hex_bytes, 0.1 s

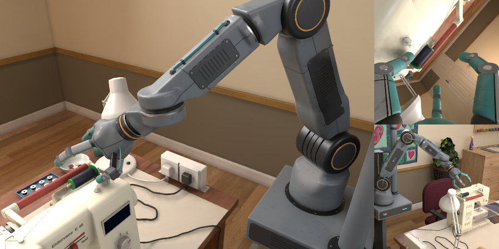R -230 403 597, -74 64 21, -62 -77 18, 100, tips 0 -58 147, 50 29 147, -50 29 147. Camera 776, 0 46 89, 100 -1 0

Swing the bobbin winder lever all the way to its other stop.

7F67FE7F88008008004AE800800800800800800800800800
